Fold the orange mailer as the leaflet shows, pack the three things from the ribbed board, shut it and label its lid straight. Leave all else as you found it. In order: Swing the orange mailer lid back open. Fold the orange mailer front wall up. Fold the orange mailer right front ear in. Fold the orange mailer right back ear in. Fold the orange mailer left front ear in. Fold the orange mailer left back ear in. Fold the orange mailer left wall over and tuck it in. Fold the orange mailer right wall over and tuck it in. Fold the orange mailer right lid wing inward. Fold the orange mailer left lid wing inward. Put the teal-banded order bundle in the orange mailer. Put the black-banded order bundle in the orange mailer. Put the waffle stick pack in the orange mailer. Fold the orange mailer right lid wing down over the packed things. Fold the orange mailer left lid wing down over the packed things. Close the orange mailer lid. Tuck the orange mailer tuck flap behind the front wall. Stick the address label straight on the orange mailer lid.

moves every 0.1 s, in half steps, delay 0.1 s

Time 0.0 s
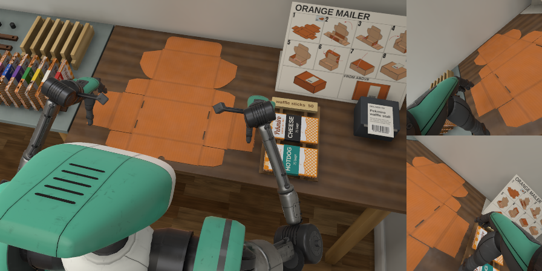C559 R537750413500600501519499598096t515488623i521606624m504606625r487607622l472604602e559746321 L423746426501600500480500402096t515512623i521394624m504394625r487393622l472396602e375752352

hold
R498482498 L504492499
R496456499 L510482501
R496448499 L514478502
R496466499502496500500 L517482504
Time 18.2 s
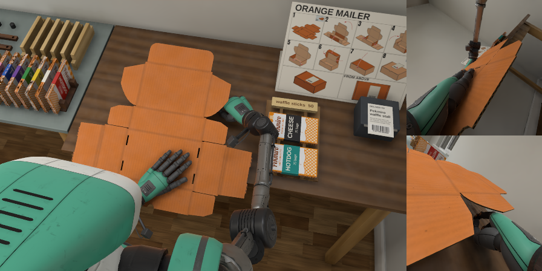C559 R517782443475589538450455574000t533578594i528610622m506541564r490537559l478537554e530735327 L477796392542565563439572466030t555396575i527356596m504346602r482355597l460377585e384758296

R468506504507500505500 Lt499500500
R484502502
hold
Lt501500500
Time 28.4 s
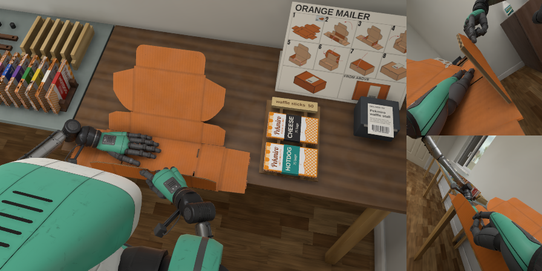C559 R470771375476592531442461571000t533578595i532609622m506541564r490537559l478538555e513757267 L444794406543590496410543510030t555397575i526356596m504346601r482355597l461378586e363738345

R519522552493486495500 Lt499499501
R511512525i496501500 Lt500500501
Lt501500500m501508509l500499500
Ri495500500 Lt502501500
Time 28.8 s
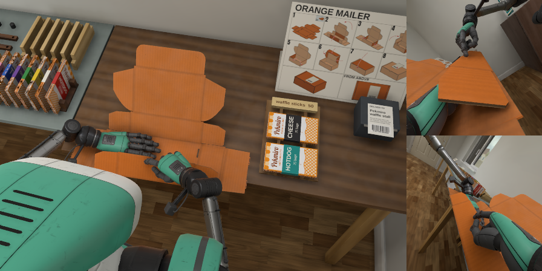C559 R472774383476594525435465567000t533578595i531611621m506541564r490537559l478538555e516757276 L444794406544590496411544510030t556396575i527356596m504346601r482355597l461378585e363738345

R504502501 Lm502509509
R501492474500500500500i496499500 Lt501501500
R500480437503498504500 Lt500500501
R505488417503498504500i497498501e511482412 Li501508508m501509508
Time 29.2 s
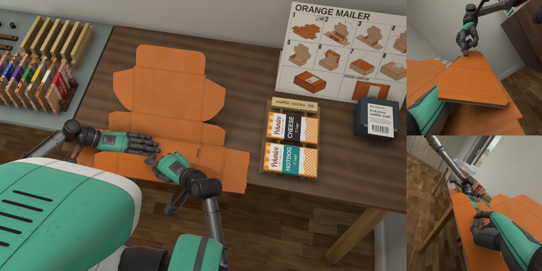C559 R472772379475593526435464567000t533578595i528611620m506541564r490537559l478538555e517756270 L444794406544590496411544510030t556397574i527356596m505346601r483355597l460377585e363738345

R515508417i498498501e512474408
R531524431i499498501e519470417 Lt499500500m501509509
R547530443i502500500r500500499e529466432
R564532463496498501500i503501500l500499499e538470455
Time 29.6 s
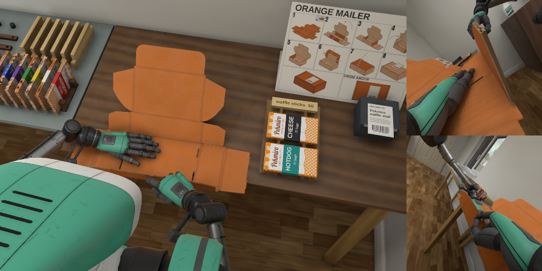C559 R476773363474592528435462565000t533578595i526609622m506541564r490537559l478538555e521750253 L444794406544590496411544510030t556396575i527356597m504347601r482355598l460377585e363738345

R576528482494496499500e544476480 Lt499499500r502506506
R588524493492492499500e550480499 Lt501500500
R598520495490490497500e556480509 Lt499499500
R598516497489488495500e554480515 Lt499500500
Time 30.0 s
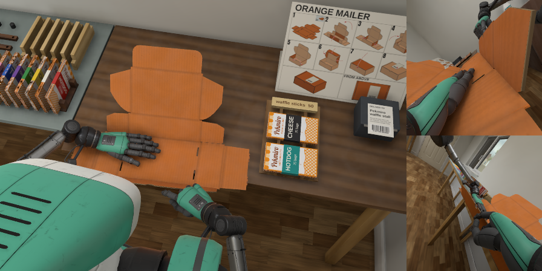C559 R491776358475593526431464563000t533578595i528610621m506541564r490537558l479537554e531745250 L444794406544590496411544510029t556396574i527357597m504347602r483356598l460377585e362738345

R597516499489486495500l499500501e551482522 Lt500500499
R593514502489484495500e548484528 Lt498499500m501509510r501505505
R587508503491484495500 Lt498499500
R573508507493482495500 Lt495498501
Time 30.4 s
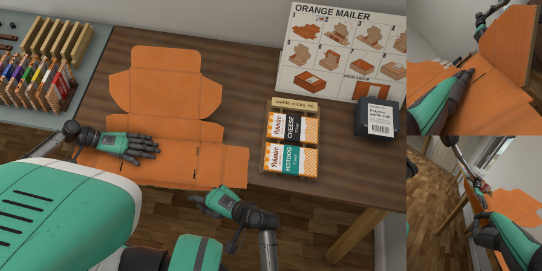C559 R510779357477595519424470557000t533578595i528610621m506541564r490537558l478537554e540742255 L444794406544590496411544510029t555396574i528356597m505346602r483356598l460377585e362738345

R558508515495478495500 Lt501500500i500508508m501509509r500505506
R536492548497472496500 Lt501501500m501508508
R519472582498468498500 Li499508508r500505505
R498460595498472498500 Lm501509509
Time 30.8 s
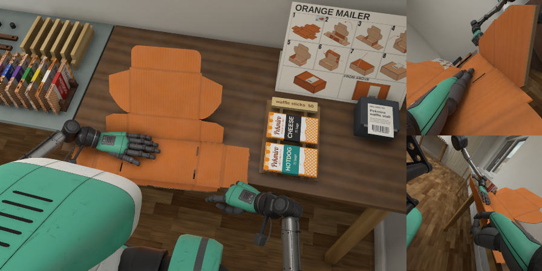C559 R520778363476596512414473543000t533578595i528610621m506541564r490537558l478537555e549741271 L444794406544590497411544510029t555396574i527357597m505346602r483355598l460377585e362738345

R479462583500482498500 Lt501500500
R448472565 Lt499500500m500509509
R422480551 Lt499500500
R413494528500500502500 Lt501500500r500505506
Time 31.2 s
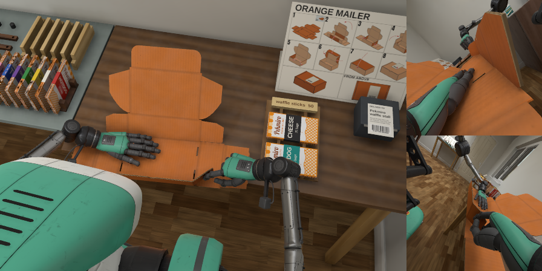C559 R514772379476597509409475533000t533578595i528607623m506541564r490537558l478537555e548742288 L444794406544590496411544511029t554396574i527357597m504347602r483356598l460377585e362738345

R418508507 Lm501509509
R433524484i501503498 Lt499500500r500504505
R448528472i501503498 Lt500500501
R469522476
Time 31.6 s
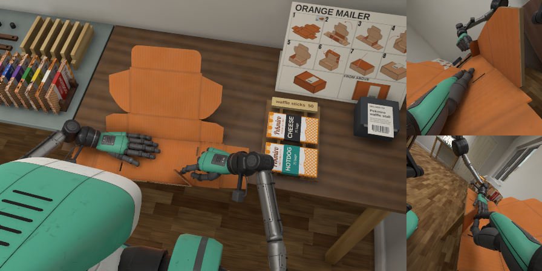C559 R498774379476597509409474533000t533578595i528609621m506541564r490537558l478537555e544745287 L444794406544590496411544511029t555396574i527357597m504347602r482355598l460377585e362738345

Lt501500500r500504504
Ri501500500
Li499508508
Lt501501500
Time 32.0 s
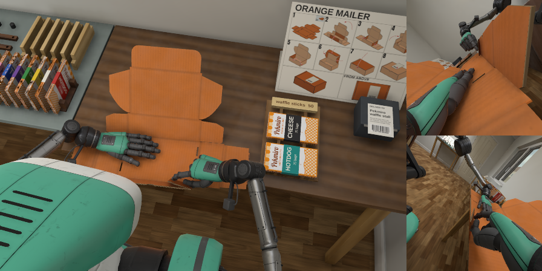C559 R495776377475596509409474533000t533578595i529611620m506541564r490537558l478537555e543746286 L444794406544590496411544511029t556396574i527357597m504347602r482355598l460377585e362738345

hold
Lt500500501
R500502502i500499501 Lt499500500
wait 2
R531484520500504500500i500498501 Lt501500500
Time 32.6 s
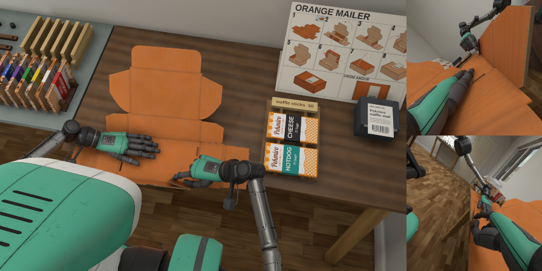C559 R496776377475596509409474533000t533578595i529611621m506541564r490537558l478537555e543746286 L444794406544590496411544511029t555396574i527357597m504347602r482355598l460377585e362738345

R563470532500508500500 Lt503501500
R573474519500512500500 Lt502501501r500503504
R568490493500514498500 Lt499500501
R564498478500518498500i500501500 Lr500504503
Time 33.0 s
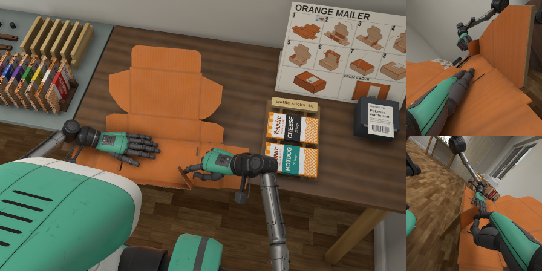C559 R507772380476596511412474539000t533578595i529609622m506541564r490537558l478537555e547743285 L444794406544590496411544511030t556397574i527357597m504347602r482355598l460377585e362738345

R564498482500522498500 Lr500505505
R572492511497530496500 Lm502509509r500504503
R578484544495534495500 Li499507508
R566478572495532495500
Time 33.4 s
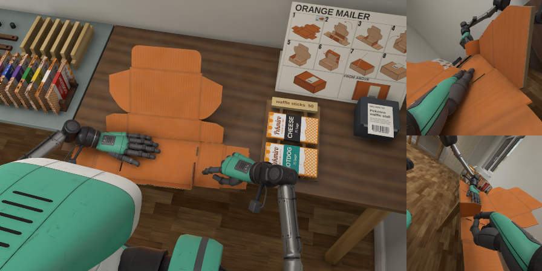C559 R522770379480597514420476555000t533578595i529610622m506541564r490537558l478537555e550740280 L444794406544590496411544511029t555396575i526357597m504347602r482356597l460377585e362738345

R547476585497528496500 Lr501505505
R531480587497522496500 Li500507507
R523484586500516498500 Li500506507
R515494583500510498500 Li500507507m502509510r501504505
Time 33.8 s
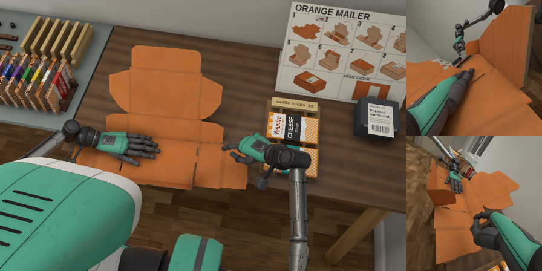C559 R532765395485598515431479569000t533578595i529610622m506541564r490537558l478537555e551738294 L444794406544590496411544511030t555396575i527356597m504347602r482356597l460377585e362738345

R508506578 Li500506507
R504516564500502498500 Lt500500499i499507508
R501522550502502500500 Li499507507r500504504
R490536534502500500500 Li499508508m502510510
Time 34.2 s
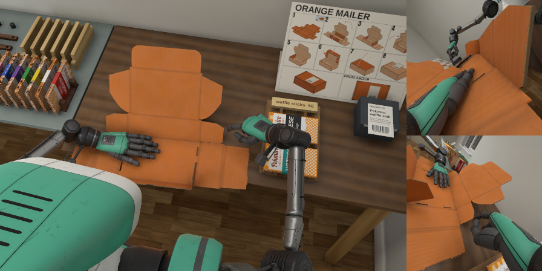C559 R534767410486598515433479572000t533578595i529610622m506541564r490537558l478537555e547737307 L444794406544590496411544511030t555396574i527356597m504346602r483355597l460377585e362738345

R484550520502496502500 Lt502500500i499508508m502510510r500503504
R481556513504494503500 Lt500500501i499507506m502510509r500504505
R483548506504490503500 Lm502508508r500503504
R484522484504486503500i503501499 Li500506505
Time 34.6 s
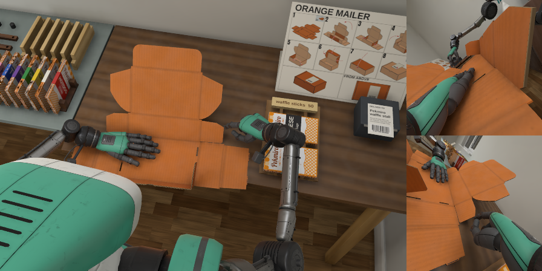C559 R531776414483597517432476569000t533578595i527610622m506541564r490537558l478537555e543739309 L444794406544590496411545511029t556396574i527357598m504347603r482356599l460377585e363738345

R485488462503482504500i503501499 Li500506505r500502503
R473476447500482502500i504501499 Li499505504m502508508r500503503
R459476445500486500500i504503498 Li499504503r500504504
R441480449498492498500i504503498 Li500503502m501508507r500505505
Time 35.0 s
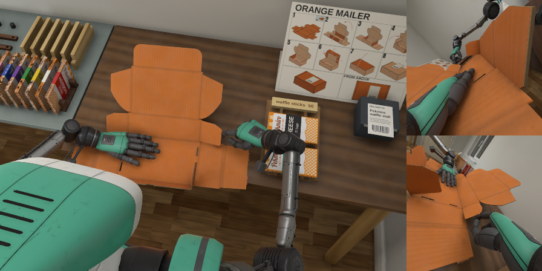C559 R527774406480596517426473561000t533578595i528608622m506541564r490537558l478537555e545741302 L444794406544589496411545511029t555396575i527357598m505347603r482356599l460377585e363738345

R430484461497498496500i502503498 Li500502501r500502502
R417492481495502495500 Li500502500
R413500497493506493500 Li500502500m502509509r500502502
R425506514493510493500i501502500e472516516 Li500500498m502508508
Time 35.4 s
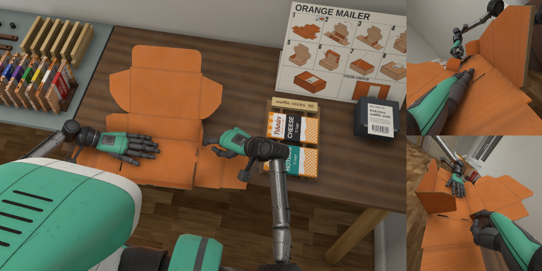C559 R512771399483597515425477562000t533578595i530610620m506541564r490537558l478537555e544743298 L444794406544590496411544511030t555396574i527355596m504346601r482354597l460377585e363738345

R444510521493514493500i500503500 Li500502500
R461512523496518497500i500502500 Lt501500501i500503502m502510510l500501501
R472514520500520498500i499500500 Li500502502r500504505
R483512512500514500500 Li500502502
